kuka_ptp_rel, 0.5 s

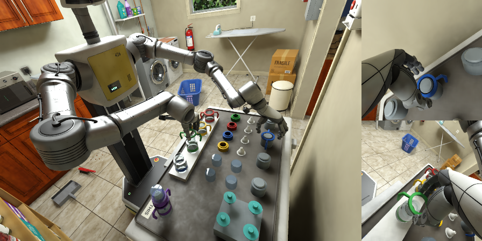R joints 73 48 -80 115 97 -47 -29, 518 -18 143, -2 -1 -100, -23 97 -1, 52, tips 13 16 134, 25 85 135, 6 84 135, -11 79 131. L joints 65 33 -75 65 43 -51 63, 838 169 77, 0 -1 -100, -100 -3 0, 72, tips 11 -7 134, 25 -95 135, 6 -95 135, -11 -96 131. Torso joints 825. Base. Camera 841 -505 658, -48 64 -60, 85 49 -16

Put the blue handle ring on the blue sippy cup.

R: PTP_REL {A1 -3.26, A2 -1.97, A3 -1.58, A4 -2.60, A5 -2.95, A6 1.57, A7 -1.69}
R: GRIP(38.8)
R: SET_thumb({thumb_x 0.0, thumb_y -11.2, thumb_z 1.4})
R: SET_index({index_x 0.7, index_y 7.4, index_z 0.8})
R: SET_middle({middle_x 0.1, middle_y 4.1, middle_z 0.4})
L: PTP_REL {A1 -0.65, A2 -0.82, A3 -0.11, A4 -1.38, A5 -0.57, A6 0.97, A7 -0.07}
L: GRIP(50.0)
L: SET_thumb({thumb_x 1.9, thumb_y -11.0, thumb_z 0.0})
L: SET_index({index_x 0.7, index_y 9.9, index_z 0.0})
L: SET_middle({middle_x -0.1, middle_y 9.5, middle_z 0.3})
L: SET_ring({ring_x 0.0, ring_y 12.5, ring_z 0.0})
